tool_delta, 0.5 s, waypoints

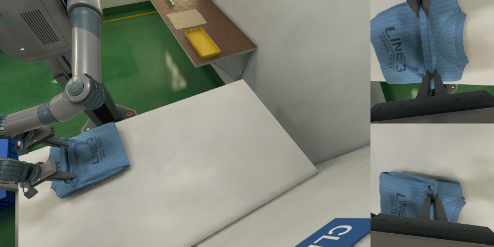R -497 823 159, 22 97 12, -86 25 -44, 10. L -576 822 317, 22 97 12, -86 25 -44, 10. Base. Camera 921, 4 87 49, 100 -5 0

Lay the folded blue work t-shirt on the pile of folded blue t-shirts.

R501509504497500500496 L501510504497500500496 B500500500
